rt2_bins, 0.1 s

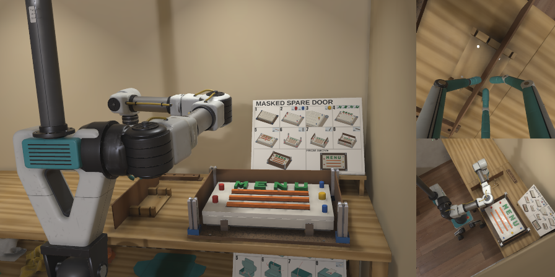R 546 66 118, 0 0 -100, 0 100 0, 22, tips 0 -17 200, 14 9 199, -15 9 200. Base. Camera -775 -545 609, 94 23 -25, 22 -97 -6

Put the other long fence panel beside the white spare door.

0 128 128 121 128 128 128 223 128 128 128 128 128 128 128 128 128 128 128 128
